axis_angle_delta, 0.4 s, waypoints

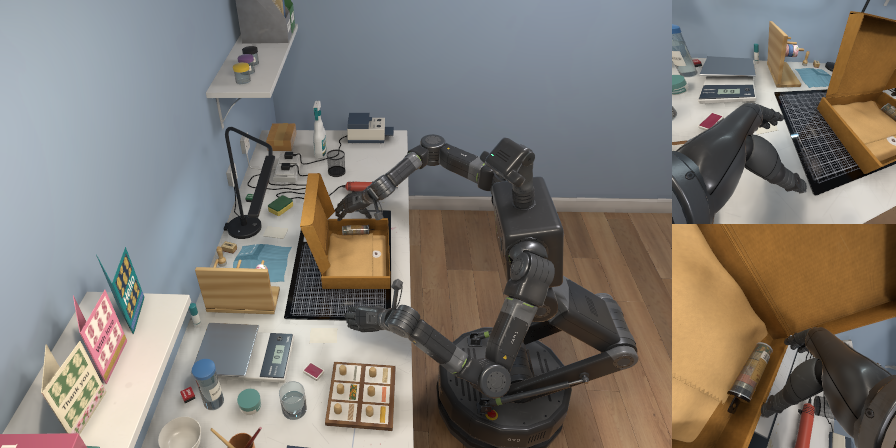R 608 -267 92, 3 -42 -91, 100 7 0, 96, tips 15 -12 123, 21 106 124, 4 106 125, -13 107 122, -28 104 102. L 540 241 114, 0 -71 -71, -100 0 0, 96, tips 15 12 123, 21 -106 124, 4 -106 125, -13 -107 122, -28 -104 102. Base. Camera 494 1442 1436, 8 -78 -63, -100 -7 -5

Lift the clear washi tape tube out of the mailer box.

right position: 0.0 0.0 0.0; gripper: 7.1; thumb: 0.0 0.1 0.1; index: -0.5 0.0 0.0; middle: 0.2 -6.3 -4.5; ring: 0.2 -6.7 -4.8; little: 0.7 -6.6 -2.8
left position: 0.0 0.1 -0.1; thumb: 0.0 0.0 0.0; index: 0.0 0.0 0.0; middle: 0.0 0.0 0.0
base: 0.0 0.0 0.0
